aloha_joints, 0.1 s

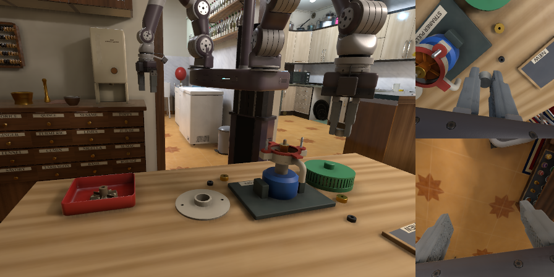R joints 15 6 33 121 0 21 -15, 321 -260 226, 0 0 -100, 0 100 0, 94. L joints 56 37 22 82 -1 38 -45, 307 562 194, -1 0 -100, -20 98 1, 18. Torso joints 807. Base. Camera 870 716 305, -67 -69 -27, -72 69 3
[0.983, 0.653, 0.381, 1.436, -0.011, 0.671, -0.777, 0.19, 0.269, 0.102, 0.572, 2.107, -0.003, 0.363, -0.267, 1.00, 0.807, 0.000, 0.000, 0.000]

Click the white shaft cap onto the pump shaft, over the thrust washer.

[0.871, 0.581, 0.414, 1.518, -0.002, 0.634, -0.673, 0.00, 0.270, 0.101, 0.572, 2.108, -0.001, 0.363, -0.269, 1.00, 0.807, 0.000, 0.000, 0.000]
